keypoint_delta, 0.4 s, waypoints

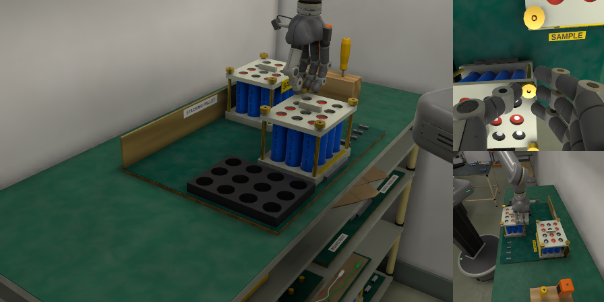R 202 448 1266, 0 100 -1, 67 1 74, 18, tips 0 -21 176, 30 16 177, 0 20 178, -30 16 177. Base. Camera 623, 1 45 89, 100 -2 0

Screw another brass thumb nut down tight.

R502500500502500531497500469t500504498i500502500m500495498r500502500 B500500500
